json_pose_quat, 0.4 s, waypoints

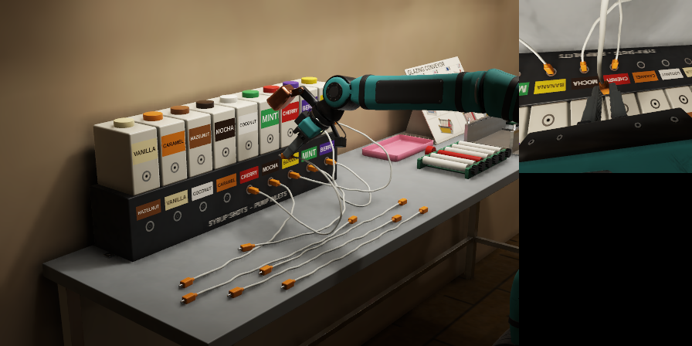R 701 -58 187, 66 6 -75, -8 100 1, 14. Camera -175 1549 700, 49 -82 -30, -86 -51 -2
{"arm": {"position": [0.701, -0.058, 0.187], "rotation": [0.351, -0.037, 0.935, 0.020], "gripper": 0.014}}

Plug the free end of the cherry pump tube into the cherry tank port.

{"arm": {"position": [0.697, -0.178, 0.212], "rotation": [0.349, 0.082, 0.933, -0.029], "gripper": 0.008}}
